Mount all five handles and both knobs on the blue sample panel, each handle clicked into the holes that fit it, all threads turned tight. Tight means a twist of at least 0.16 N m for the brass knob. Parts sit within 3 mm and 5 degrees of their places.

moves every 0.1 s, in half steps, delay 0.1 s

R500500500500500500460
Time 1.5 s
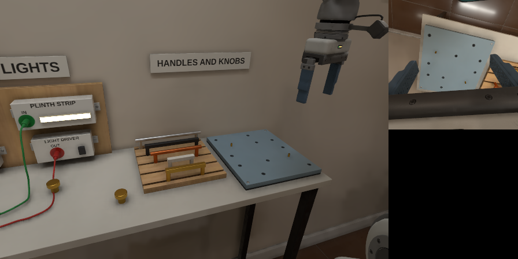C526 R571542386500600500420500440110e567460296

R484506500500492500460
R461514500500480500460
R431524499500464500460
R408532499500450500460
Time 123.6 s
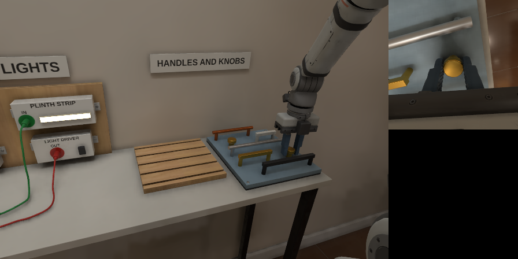C526 R575596410500600500599500516028e571474342

hold
hold
R500500500500492500500
R500500500500450500500
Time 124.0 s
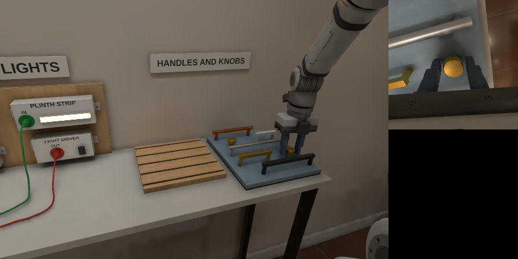C526 R575596410500600500599500516037e571474342

R500498500500404500500
R500498500500378500500
R500500500500374500500
R500500500499374502500
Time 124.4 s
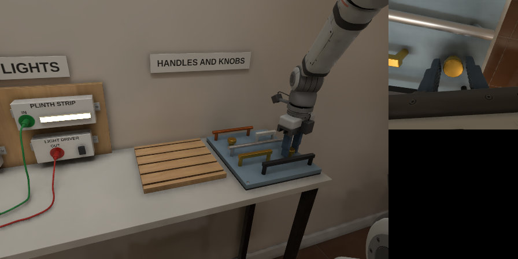C526 R575596410500600500575500566037e571474342

R500500500499374502500
R500500500500374500500
R500500500500374500500
R500500500500374500500
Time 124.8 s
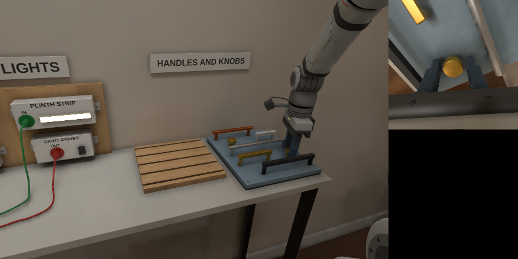C526 R575596410500600500496500600037e571474342

R500500500500374500500
R501500498500374500500
R500498500500372500500
R500498500500372500500
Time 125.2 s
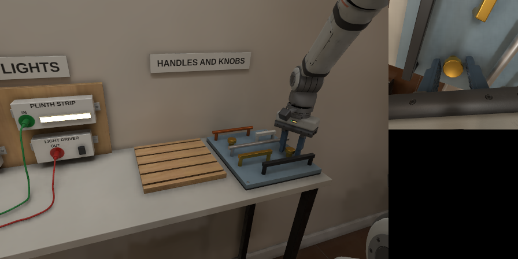C526 R575596410500600500419500559037e571474342

R500500500500374500500
R498500499500374500500
R500500500500374500500
R500500500500374500500
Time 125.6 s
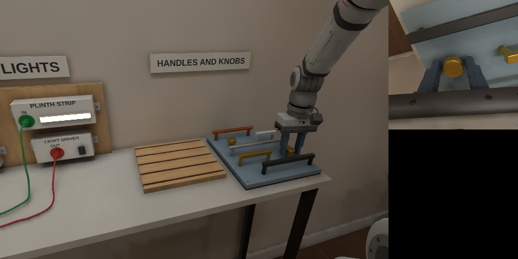C526 R575596410500600500404500473037e571474342

R500500500500374500500
R500500500500374500500
R500500500500374500500
R501500498500374500500
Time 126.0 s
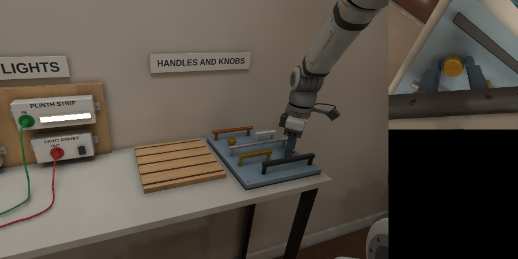C526 R575596410500600500461500408037e571474342

R500498500500382500484
R500498500500422500500
hold
hold
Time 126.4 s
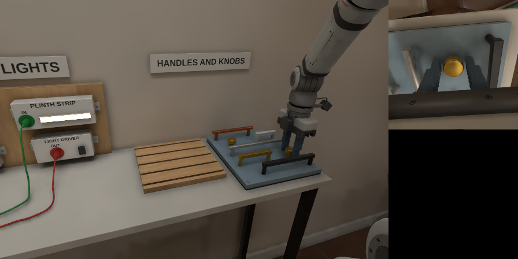C526 R575596410500600500536500407035e571474342

hold
hold
R500500500500508500492
R500500500500550500500
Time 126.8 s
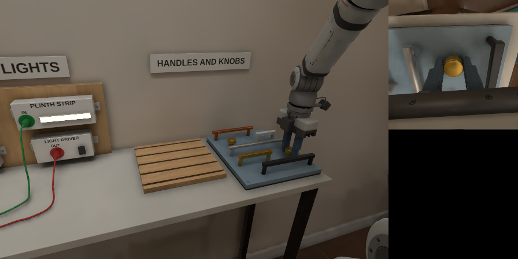C526 R575596410500600500538500407028e571474342

R500500500500596500500
R500500500500620500500
R500500500500626500500
R501500498500626500500
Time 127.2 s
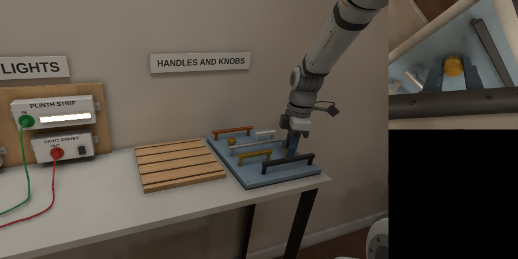C526 R575596410500600500473500404028e571474342

R501500498500626500500
R501500498500626500500
R501500498500628500500
R501500498500628500500
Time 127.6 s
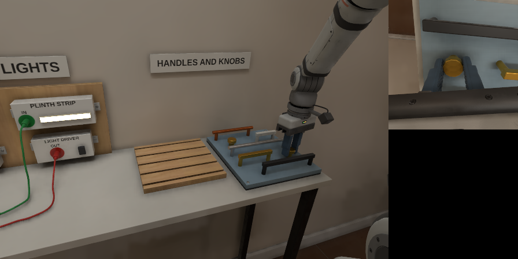C526 R575596410500600500408500461028e571474342

R499500497498626499500
R499500497498626499500
R499500497500626500500
R499500497500626500500
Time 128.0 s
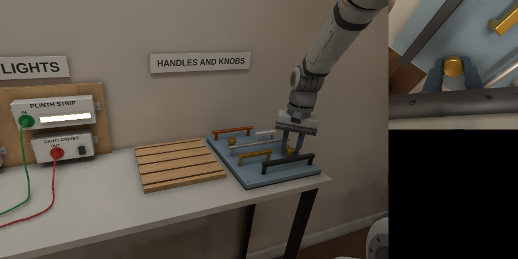C526 R576596410500600500412500548028e571474342

R498500499500626500500
R498500499500626500500
R498500499500626500500
R498500499499626502500
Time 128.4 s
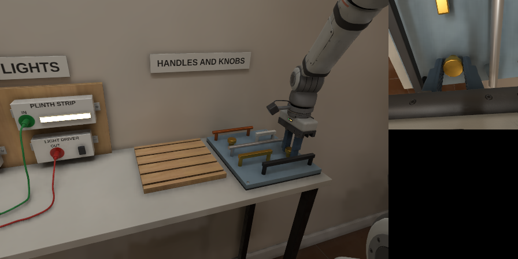C526 R576596410500600500483500599028e571474342

R498500499499628502500
R498500499500628500500
R498500499500622500500
R498500499500604500500
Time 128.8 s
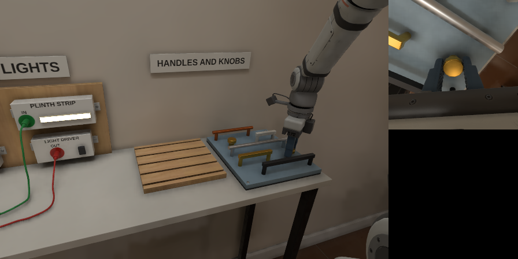C526 R576596410500600500567500575028e571474342

R500500500500580500500
R500500500500546500500
hold
hold
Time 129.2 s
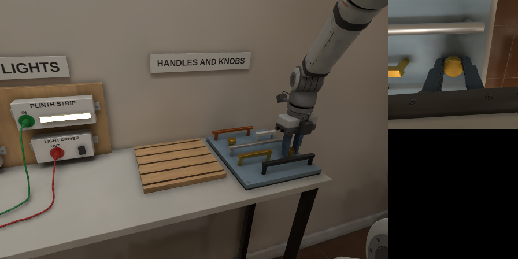C526 R576596410500600500593500537029e571474342

hold
R500500500500504500510
R500500500500504500503
R500500500500502500510
hold
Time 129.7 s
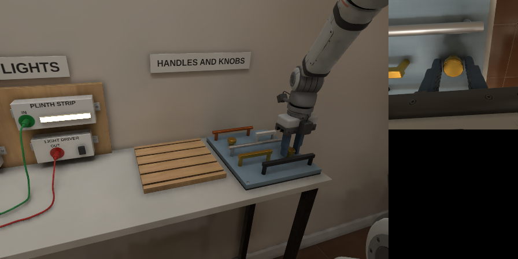C526 R575596410500600500593500536033e571474342

R500486500500500500513
R500464500
R500436496
R504414489
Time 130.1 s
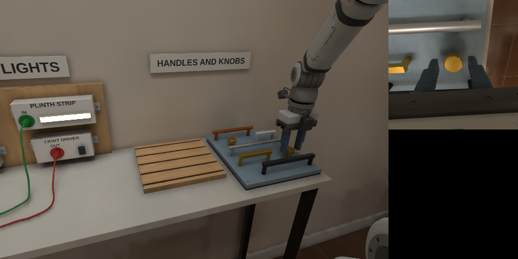C526 R575591410500600500593500536044e570473340

R510406471
R518414446
R524426428
R527436423
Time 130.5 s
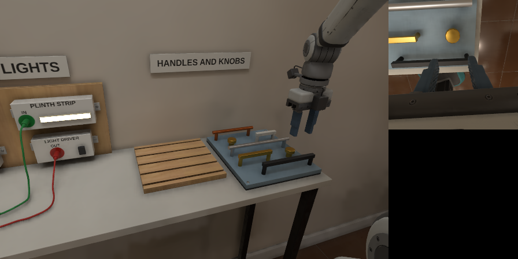C526 R578573402500600500593500536044e570466326

R523450433
R516466449
R510482471
R504492489
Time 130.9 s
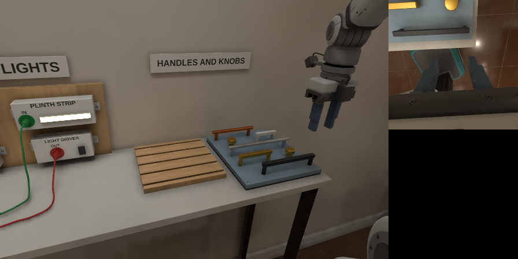C526 R582564389500600501593500536044e570461309

hold
hold
hold
hold
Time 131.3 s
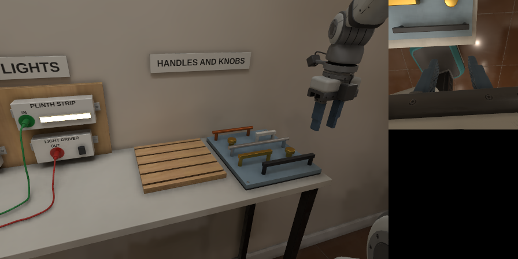C526 R583563388500600500593500536044e569461307

hold
hold
hold
hold
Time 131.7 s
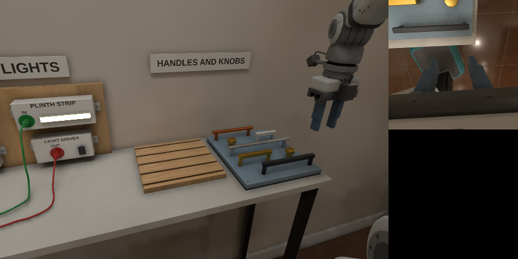C526 R583563388500600500593500536044e569461308

done
